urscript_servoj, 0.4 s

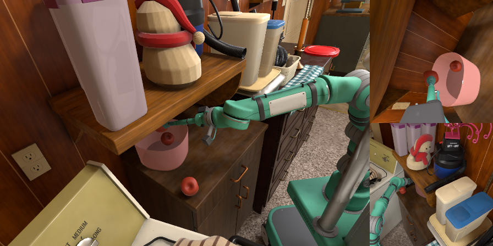R joints -91 12 5 83 -77 43 125, 210 752 191, 53 75 -39, 22 -56 -80, 0. Torso joints 238. Camera -486 692 668, 82 -2 -57, -8 -99 -8
servoj([-1.5921, 0.2146, 0.0894, 1.4513, -1.3434, 0.7477, 2.1866])
rq_move(255)
set_torso([0.238])

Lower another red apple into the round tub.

servoj([-1.5717, 0.2835, 0.1829, 1.3969, -1.6505, 0.7388, 2.5126])
